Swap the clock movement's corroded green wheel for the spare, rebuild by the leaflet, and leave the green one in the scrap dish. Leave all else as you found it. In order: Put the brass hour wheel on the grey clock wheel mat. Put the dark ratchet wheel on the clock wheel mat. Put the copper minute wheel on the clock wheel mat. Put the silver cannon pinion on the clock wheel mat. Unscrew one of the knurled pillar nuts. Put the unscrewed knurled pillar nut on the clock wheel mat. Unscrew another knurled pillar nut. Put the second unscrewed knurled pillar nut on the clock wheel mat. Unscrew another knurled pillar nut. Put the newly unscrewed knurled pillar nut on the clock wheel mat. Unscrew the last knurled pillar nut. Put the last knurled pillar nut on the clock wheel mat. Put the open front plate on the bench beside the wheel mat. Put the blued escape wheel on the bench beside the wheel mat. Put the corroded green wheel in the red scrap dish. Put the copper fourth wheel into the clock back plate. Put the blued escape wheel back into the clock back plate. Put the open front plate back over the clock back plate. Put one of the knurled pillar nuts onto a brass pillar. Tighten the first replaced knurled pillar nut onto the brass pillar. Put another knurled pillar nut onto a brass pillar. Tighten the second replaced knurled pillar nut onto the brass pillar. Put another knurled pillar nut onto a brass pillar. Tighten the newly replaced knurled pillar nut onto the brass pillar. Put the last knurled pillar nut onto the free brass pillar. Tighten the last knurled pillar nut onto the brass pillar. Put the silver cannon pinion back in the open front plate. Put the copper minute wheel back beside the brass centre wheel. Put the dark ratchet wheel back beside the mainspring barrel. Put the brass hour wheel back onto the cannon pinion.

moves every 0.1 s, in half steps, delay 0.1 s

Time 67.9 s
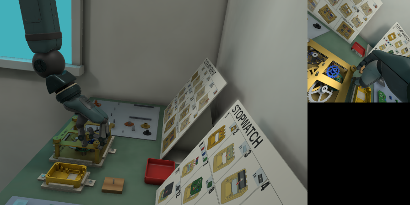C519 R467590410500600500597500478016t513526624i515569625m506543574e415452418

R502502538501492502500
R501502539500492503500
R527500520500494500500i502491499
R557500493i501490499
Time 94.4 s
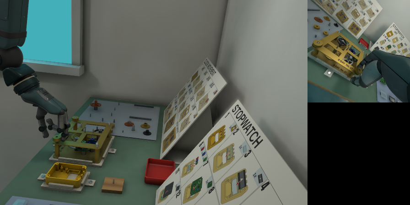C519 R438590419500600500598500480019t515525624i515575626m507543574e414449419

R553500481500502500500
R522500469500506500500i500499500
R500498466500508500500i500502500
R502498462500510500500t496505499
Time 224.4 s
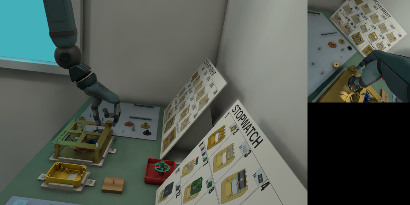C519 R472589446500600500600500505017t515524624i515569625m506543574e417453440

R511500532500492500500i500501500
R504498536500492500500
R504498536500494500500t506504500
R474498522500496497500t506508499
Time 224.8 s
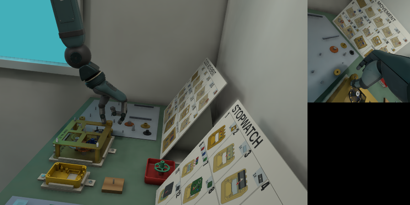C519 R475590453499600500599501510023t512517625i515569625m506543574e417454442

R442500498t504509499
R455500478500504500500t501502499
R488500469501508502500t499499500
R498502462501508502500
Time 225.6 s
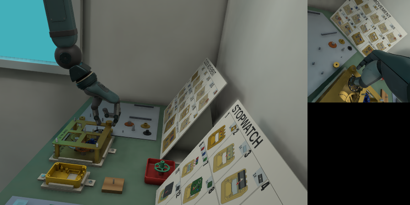C519 R472589446500600500600500506017t516524624i515569625m506543574e417453440

R507500527500494500500i500501500
R483498517
R476500505t505504500i500502500
R484500499
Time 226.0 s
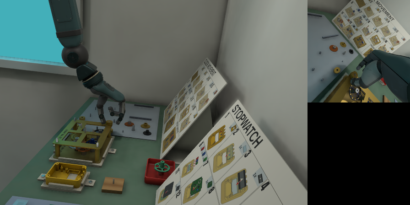C519 R473590450500600500600500509018t514523624i515568625m506543574e417454442

R494500499t501501500
hold
Rt499500500
R500498500
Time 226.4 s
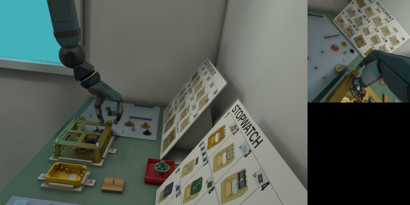C519 R472590450500600500600500509016t516525624i515569625m506543574e417453442

R500486500
R500474503
R501462522500496500500
R504466539500492500500
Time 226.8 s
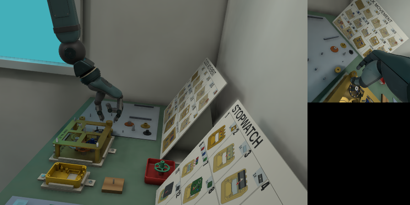C519 R472586451500600500600500509016t515525624i515569625m506543574e416450442

R502510538500492500500
R501558529500494500500
R502562516500496500500
R501542504
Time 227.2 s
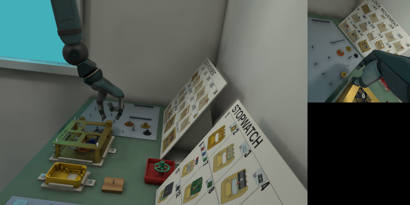C519 R472591458499600500599501514016t515525624i515569625m506543574e416453446

R498520501
hold
hold
hold
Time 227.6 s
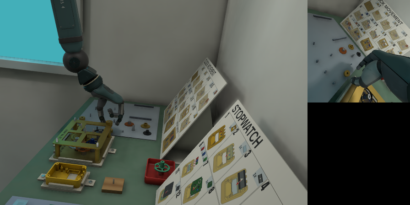C519 R472595458500600500599500515016t515525624i515569625m506543574e418458447

hold
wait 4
R499508508500498500500
R497516517500496500500
R498524518500496500500
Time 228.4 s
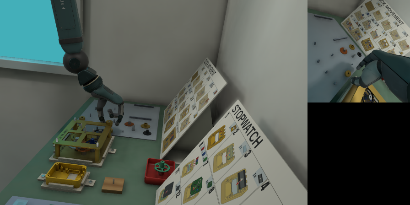C519 R472596460500600500599500516016t515525624i515569625m506543574e419458447

R499530516
R499530508500498500500
R500524503
R498514501
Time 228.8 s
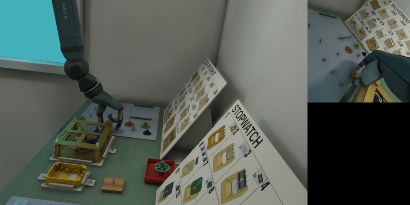C519 R471602462500600500598500518016t515525624i515569625m506543574e420464449

hold
hold
R500500500t500505500i500495500
hold
Ri500495500
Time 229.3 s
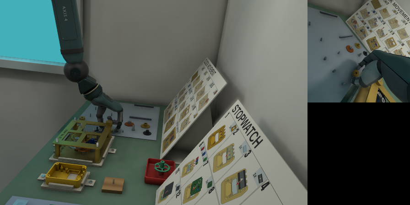C519 R471603462500600500598500518016t515525624i515569625m506543574e421465449

Rt500504500i500495500
Rt500504500i500495500
Rt500499500i500499500
Rt500503499i500496499
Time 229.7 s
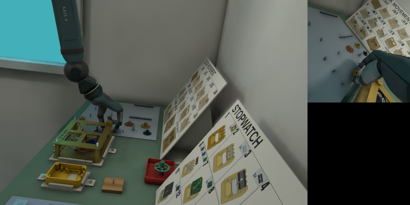C519 R471603462500600500598500518008t515530625i515564626m506543574e421465449

Rt501507497i501492497m500500497
Rt501508498
Rt500508498i501492498m500500497
Rm500500497
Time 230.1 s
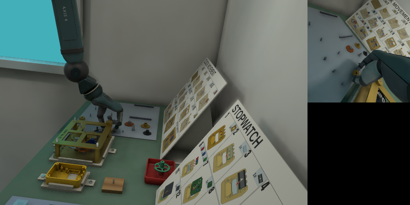C519 R471603462500600500598500518008t515530624i515562625m506543572e421465449

Rm500500497
R500498500t501508498m500500497
R500488500
R500478500m500500497
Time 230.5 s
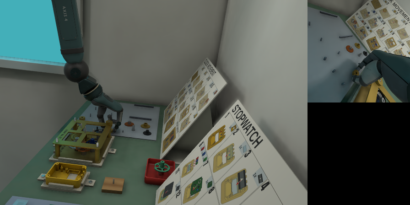C519 R471603462500600500598500518007t515530624i515562625m506543568e421465449

R500482500
hold
Rm500500497
hold
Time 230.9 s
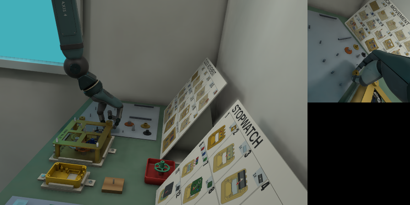C519 R471600462500600500598500518007t515530624i515562625m506544566e420462449

hold
R500494500m500501499
R500484500
R500462500
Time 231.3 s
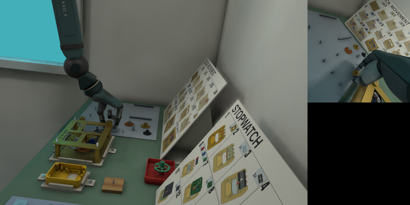C519 R471599462500600500598500518008t515530624i515562625m506544563e420462449

R500442497
R500430480500504500500
R498428457500510500500
R496450429500516500500
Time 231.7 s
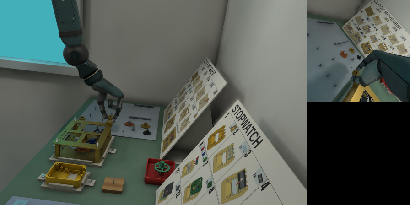C519 R471588461500600500599500516008t515530624i515562625m506544563e416452448

R495476407500520500500
R495492397500522500500
R494498396498522501500
R494500393498522501500
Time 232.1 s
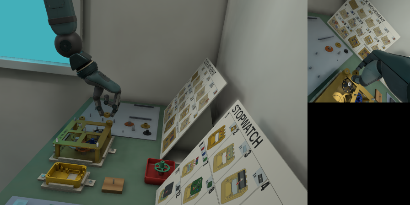C519 R470581443500600500600500502008t515530624i515562625m506544563e413445437

R494500393500522500500
R495504400500522500500
R495508415500518500500
R497516445498510501500
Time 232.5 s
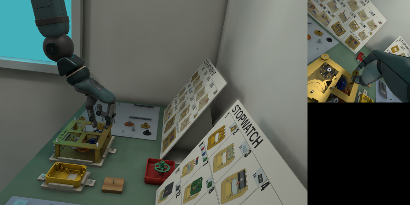C519 R470581421500600501599500486008t515530624i515562625m506544563e412445425

R498522474498504501500
R497516490
R499506496
hold
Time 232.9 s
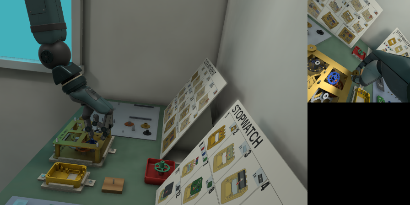C519 R469585414499600500598501481008t515530624i515562625m506544563e413448421

hold
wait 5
R500502500
R501506502
R501510502
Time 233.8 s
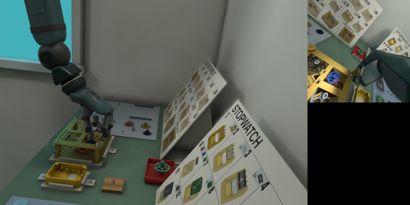C519 R469585413500600500598500481008t515530624i515562625m506544563e414449420

R500510500
R500508500
R500508500
R500510500
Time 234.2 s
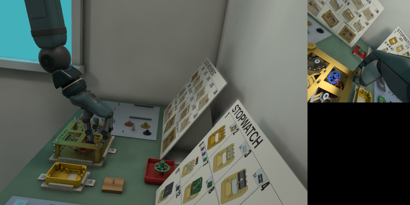C519 R469587413500600500598500481008t515530624i515562625m506544563e415451420

R500510500
R500506500t501504499i501496499
Rt500499500i500499500
Rt500498500i500502500
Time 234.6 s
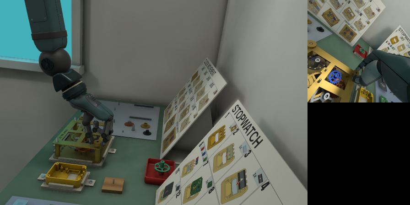C519 R470589413500600500598500481008t515530624i515562626m506544563e415452420

Rt500496500i500504500
Rt500494500i500507500m500500502
Rt500496500m500497504
Ri500503500m500499509
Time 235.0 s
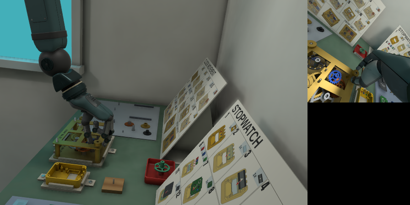C519 R469589413500600500598500481016t515525624i515568626m506544564e415452420

Rm500499507
Rm500501506
Rm500500502
Rm500500502
Rm500501502
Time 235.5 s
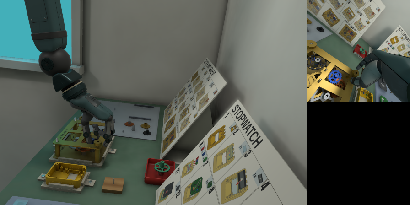C519 R469589413500600500598500481017t515524624i515570626m506543573e415452420

hold
R491502501
R478502504
R472502495500502500500
R472502481500506500500
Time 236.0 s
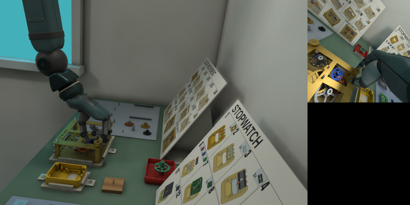C519 R467589414500600500598500481019t515524624i515573626m506544574e415452420

R496502474500506500500i500494499
R542500477i500492498
R558500495500498500500i500496499
R531500519500494500500i500499500
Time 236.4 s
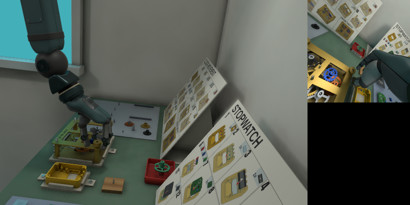C519 R471590409500600500598500478017t515524624i515568625m506544574e415453418

R513498532500492500500i500501500
R516498536500492500500t505504500i500501500
R501500532t507507500
R459500522500498497500t506510500
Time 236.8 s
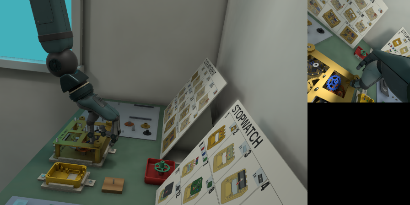C519 R474590416499600500599501483023t513518625i515569625m506544574e416454421

R441500503500502500500t502506500
R464498481500506500500t500501500
R487500468500508500500t498498500
R483502463500508500500i499495500
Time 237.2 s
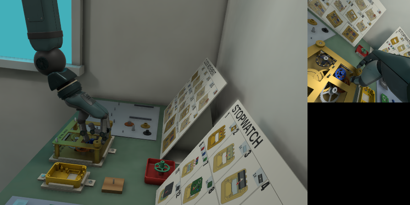C519 R466589415500600500598500481018t517526625i516574626m506544574e415452421

R498502467501506502500i499492500
R541500475i500490499
R558500495500498500500i500495499
R533500518500494500500i500500499
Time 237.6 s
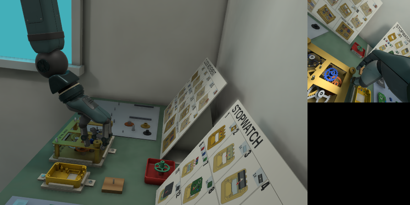C519 R471590410500600500598500478016t515524625i515568625m506544574e415453418

R512498531499492498500i500502500
R515498534499492498500t504505500
R501500532t506507499
R459500522t506510499
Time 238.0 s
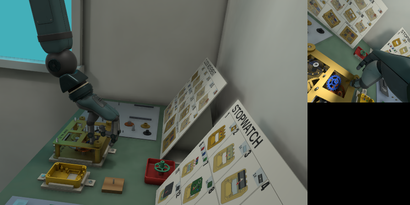C519 R474590416500600500599500483023t513518625i515569625m506544574e416454421

R442500505500502500500t503506499
R466498483500506500500t500501500
R487500468500508500500t499498500
R482502461501508502500t498498500
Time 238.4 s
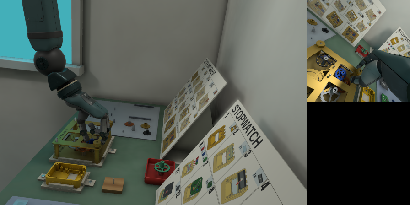C519 R466589416501600500598499481018t517526624i516574626m506544574e415452421

R498502467501506502500i500492499
R541500475i500490499
R557500493500498500500
R532500517500494500500i500499500
